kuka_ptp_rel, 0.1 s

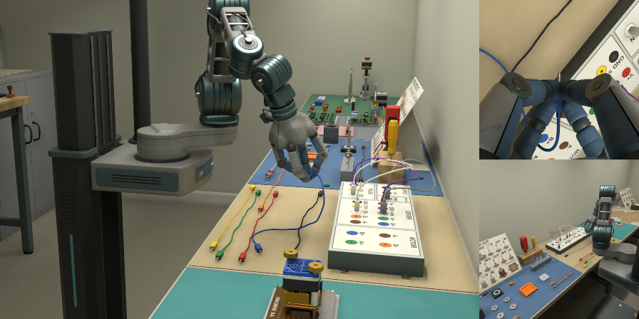R joints -33 98 22 105 -40 54 -31, 472 -150 141, 29 28 -92, 96 -6 28, 7, tips 0 -9 156, 8 0 157, 0 17 155, -17 0 155. Torso joints 557. Base. Camera 617 -1551 525, -21 95 -24, 98 22 1

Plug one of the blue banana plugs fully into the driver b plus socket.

PTP_REL {A1 -0.24, A2 1.17, A3 2.32, A4 -4.47, A5 -1.24, A6 0.18, A7 -2.69}
GRIP(0.0)
